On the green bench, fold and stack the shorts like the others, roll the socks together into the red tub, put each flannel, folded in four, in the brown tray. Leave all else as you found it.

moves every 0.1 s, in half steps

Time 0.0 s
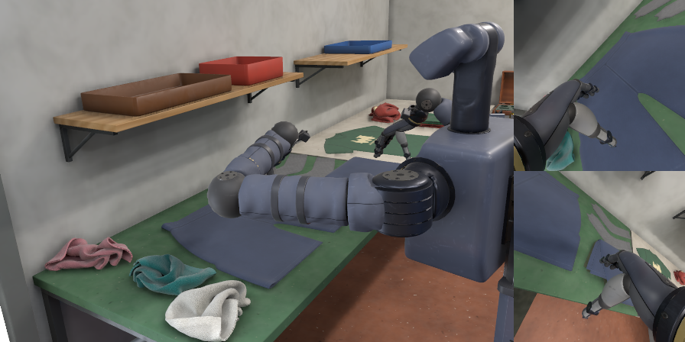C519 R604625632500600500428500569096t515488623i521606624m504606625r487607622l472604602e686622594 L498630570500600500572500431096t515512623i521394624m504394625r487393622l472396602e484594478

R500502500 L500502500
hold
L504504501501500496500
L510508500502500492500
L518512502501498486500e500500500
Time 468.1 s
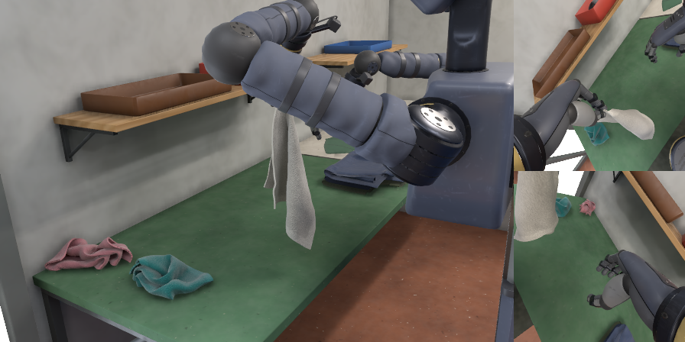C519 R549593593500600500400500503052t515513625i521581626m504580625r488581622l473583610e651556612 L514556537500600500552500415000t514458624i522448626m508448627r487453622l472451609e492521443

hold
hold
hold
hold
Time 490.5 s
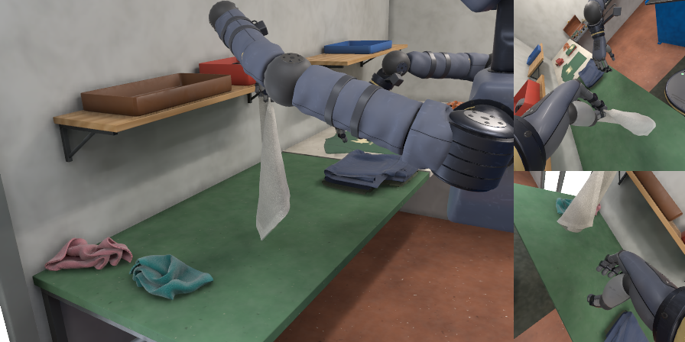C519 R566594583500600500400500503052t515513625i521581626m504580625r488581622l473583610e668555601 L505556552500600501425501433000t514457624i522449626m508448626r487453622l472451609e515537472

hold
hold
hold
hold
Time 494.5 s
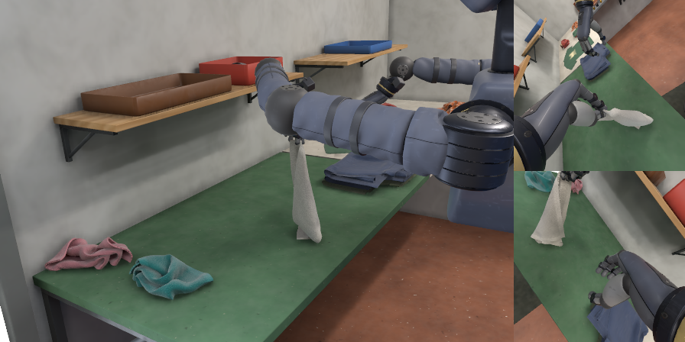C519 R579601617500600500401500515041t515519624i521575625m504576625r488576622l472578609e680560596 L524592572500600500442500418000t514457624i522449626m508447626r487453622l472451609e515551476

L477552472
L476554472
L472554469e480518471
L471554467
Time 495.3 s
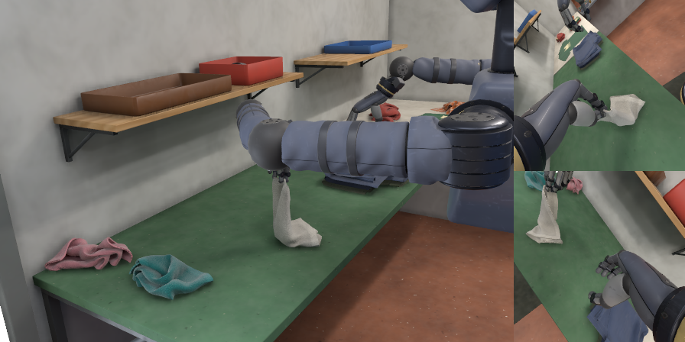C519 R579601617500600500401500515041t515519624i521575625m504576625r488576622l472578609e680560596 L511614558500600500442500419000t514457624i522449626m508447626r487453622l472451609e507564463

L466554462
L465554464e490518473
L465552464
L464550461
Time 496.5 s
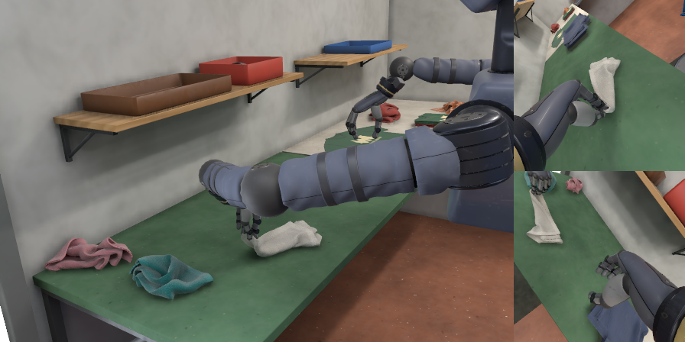C519 R579601617500600500401500515041t515519624i521575625m504576625r488576622l472578609e680560596 L489643534500600500442500418000t514457624i522449626m508447626r487453622l472451609e503580446

L467530464e498508483
L469526466
L471524467
L470522469
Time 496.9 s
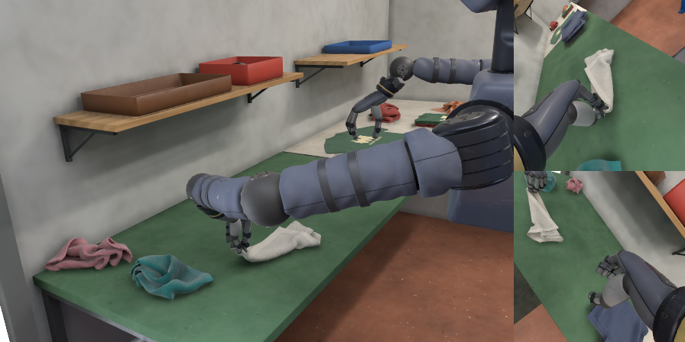C519 R579601617500600500401500515041t515519624i521575625m504576625r488576622l472578609e680560596 L483649527500600501442500418000t514457624i522449626m508447627r487453622l472451609e503583443

L470520469
L471520467
L471518467
L471516467
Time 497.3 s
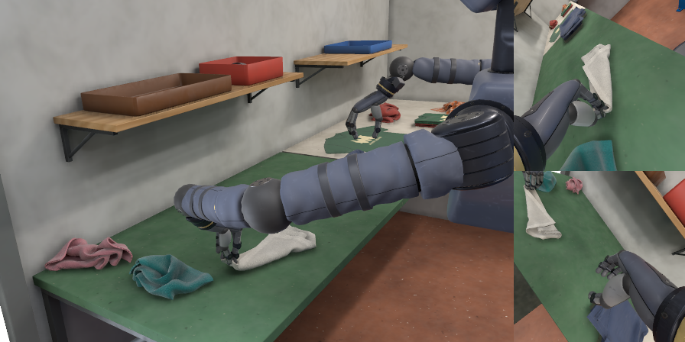C519 R579601617500600500401500515041t515519624i521575625m504576625r488576622l472578609e680560596 L476652520500600501442500418000t514457624i522449626m508447627r487453622l472451609e503585441

L470514469
R500502500 L479510477
L490506490
hold
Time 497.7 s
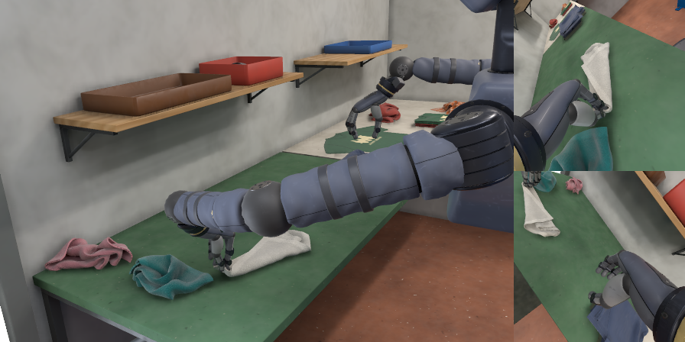C519 R579601617500600500401500515041t515519624i521575625m504576625r488576622l472578609e680560596 L473654516500600501442500418000t514457624i522449626m508447627r487453622l472451609e504586440

hold
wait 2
R483510486500502500500
R465516474500504500500
R456520468500506500500
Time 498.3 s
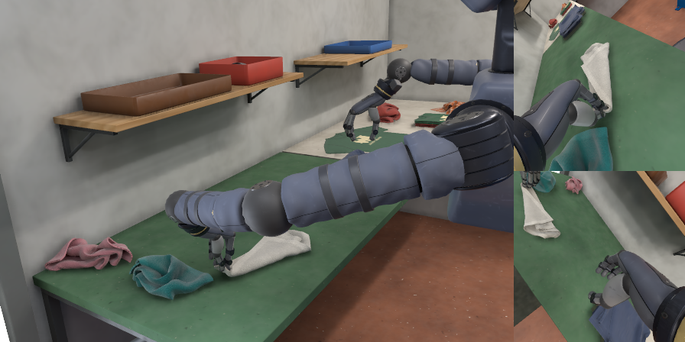C519 R575603614500600500401500516041t515519624i521575625m504576625r488576622l472578609e677559598 L473654516500600500442500418000t514457624i522449626m508447627r487453622l472451609e504586440

R454520469502508500500
R454522467502508500500
R453522465500506500500
R449524464500506500500
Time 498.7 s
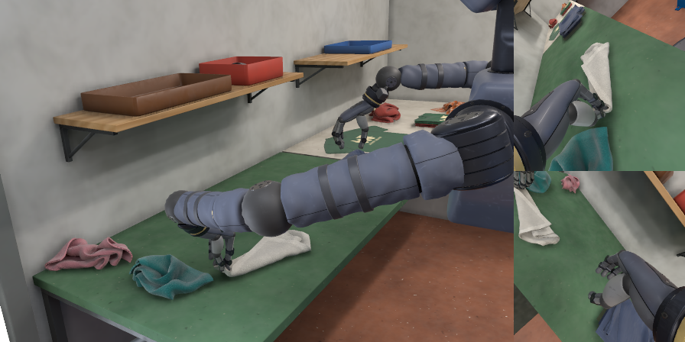C519 R565607607500600500402500521041t515519624i521575625m504576625r488576622l472578609e669559601 L473654516500600500442500418000t514457624i522449626m508447627r487453622l472451609e504586440

R445526461500508500500e445490516
R441528460500510500500
R440528458500508500500
R438532457500508500500
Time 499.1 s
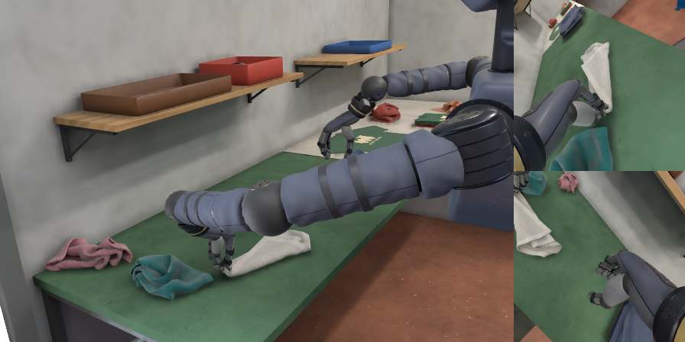C519 R553612599501600500404501527041t515519624i521575625m504575625r488576622l472578609e655558605 L473654516500600500442500418000t514457624i522449626m508447627r487453622l472451609e504586440

R436532457502510502500
R434534455502510502500e419502506
R432534454500510500500e416502502
R432534454500510500500e413506497
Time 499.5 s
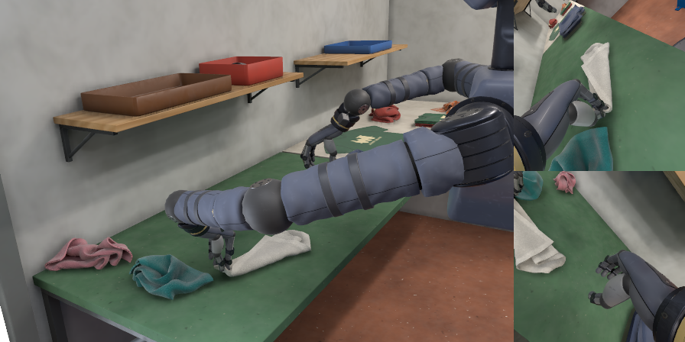C519 R539619589500600500406500534041t515519624i521575625m504575625r488576622l472578609e638559606 L473654516500600500442500418000t514457624i522449626m508447627r487453622l472451609e504585440

R432536454500510500500e412510493
R432534456500510500500e413508485
R434534457502510500500
R437534459502510502500
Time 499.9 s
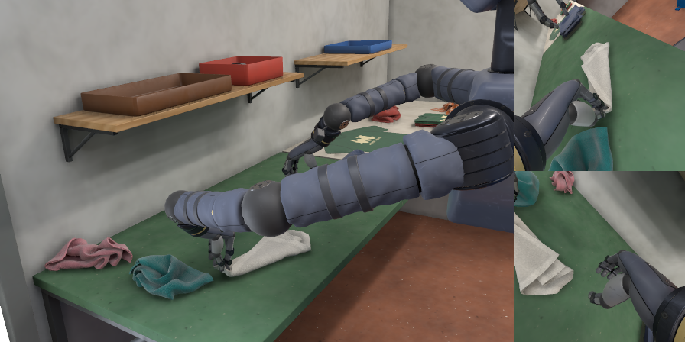C519 R524626580501600500409501541041t515519624i521575625m504575625r488576622l472578609e619562603 L473654516500600500442500418000t514457624i522449626m508447627r487453622l472451609e504586440

R439532462500510502500
R443532463500510500500
R445532463500508500500
R448530468502508500500e440512468
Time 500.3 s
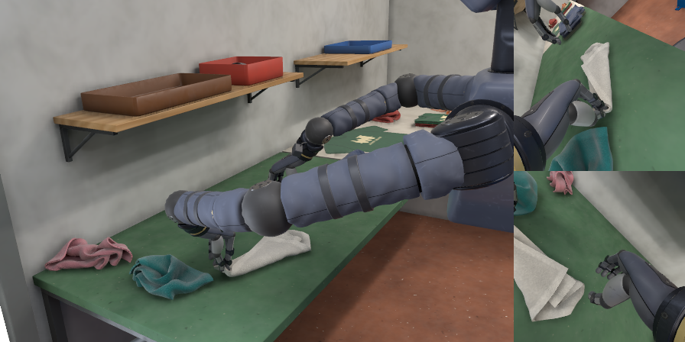C519 R512633572501600500412501547041t515519624i521575625m504575625r488576622l472578609e604567597 L473654516500600500442500418000t514457624i522449626m508447627r487453622l472451609e504586440

R449528470502508502500e442506467
R453526471500508502500
R455526472500508500500
R457524474500506500500
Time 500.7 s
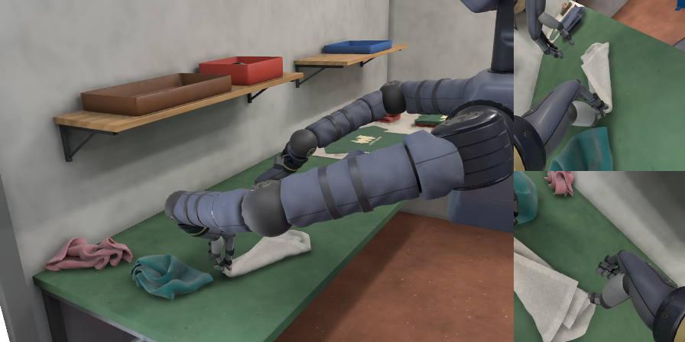C519 R501638566501600500415500553041t515519624i521575625m504575625r488576622l472578609e592570589 L473654516500600500442500418000t514457624i522449626m508447627r487453622l472451609e504586440

R463524475500506500500
R477516485
hold
hold
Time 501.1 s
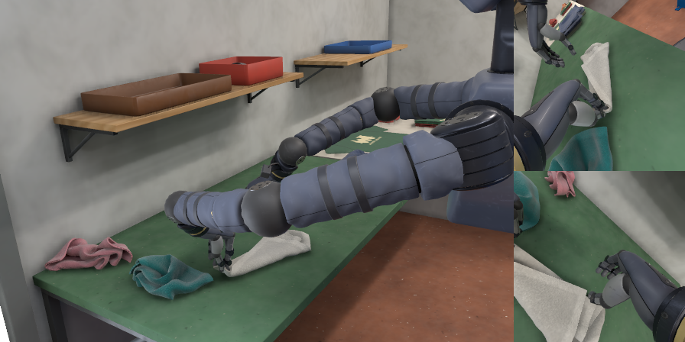C519 R496641562501600500416501555041t515519624i521575625m504575625r488576622l472578609e586573584 L473654516500600500442500418000t514457624i522449626m508447627r487453622l472451609e504586440

hold
hold
hold
R500502502
